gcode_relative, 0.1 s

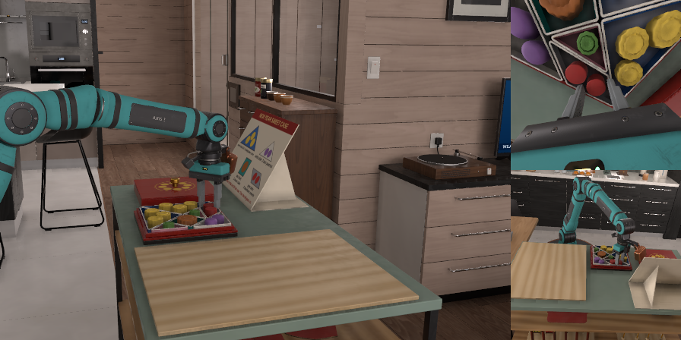R 701 502 50, -1 0 -100, -83 55 0, 41. Camera 666 -1063 512, 10 97 -23, 99 -10 1

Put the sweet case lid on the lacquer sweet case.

G91 G1 X-0.7 Y1.7 Z9.7
